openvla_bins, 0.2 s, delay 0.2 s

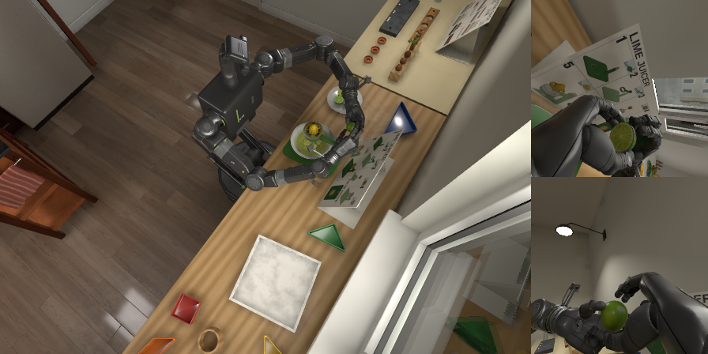R 370 -209 1294, 44 -75 49, 57 -19 -80, 57, tips 14 10 124, 24 82 125, 7 82 125, -10 42 60, -22 41 54. L 376 -219 1302, -45 75 -49, -70 -63 -34, 42, tips 15 -18 124, 23 -75 125, 6 -75 125, -10 -41 58, -22 -41 52. Base. Camera 1387, -8 -39 -92

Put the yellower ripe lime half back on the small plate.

126 130 127 123 131 127 150 128 128 128 128 128 128 128 128 128 128 128 129 128 128 128 137 110 140 132 133 126 72 128 128 128 128 128 128 128 128 128 128 128 128 128 128 128 128 128 128
